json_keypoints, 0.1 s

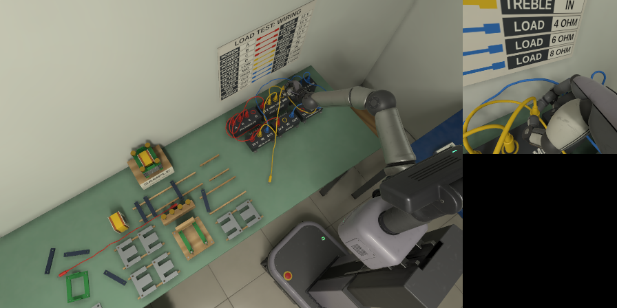R 678 -305 106, 62 31 -72, 44 -90 -1, 3, tips 15 26 91, 16 45 93, 5 38 53, -9 37 47. Base. Camera 223 450 1329, 29 -28 -92, -68 -73 1
{"arm": {"points": [604.3, -342.3, 192.6, 673.2, -294.7, 105.8, 683.2, -315.2, 105.5], "thumb": [14.8, 26.3, 91.0], "index": [15.7, 45.2, 92.8], "middle": [5.5, 38.2, 52.7], "ring": [-8.5, 36.5, 46.7]}, "base": [0.0, 0.0, 0.000]}

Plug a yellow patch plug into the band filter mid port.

{"arm": {"points": [603.9, -342.4, 187.1, 673.5, -296.2, 100.3, 682.3, -314.2, 100.1], "thumb": [16.1, 36.3, 86.0], "index": [17.5, 35.6, 86.8], "middle": [5.5, 38.2, 51.7], "ring": [-8.5, 36.1, 47.1]}, "base": [-0.1, -0.2, 0.000]}
